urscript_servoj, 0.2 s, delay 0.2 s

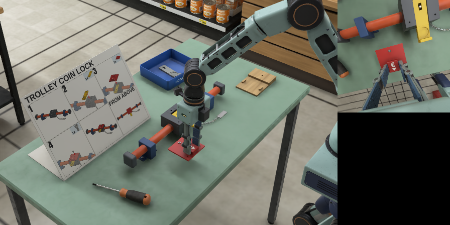R joints -25 30 7 104 -5 45 34, 448 251 944, 1 1 -100, 0 -100 -1, 35. Torso joints 372. Base. Camera -248 1197 2025, 50 -60 -63, -77 -64 -1
servoj([-0.4403, 0.5237, 0.1222, 1.8180, -0.0788, 0.7924, 0.5959])
rq_move(190)
set_torso([0.372])
set_base([0.000, 0.000, 0.0000])

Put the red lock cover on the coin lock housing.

servoj([-0.3460, 0.4938, 0.1151, 1.6932, -0.0601, 0.9521, 0.4767])
rq_move(201)
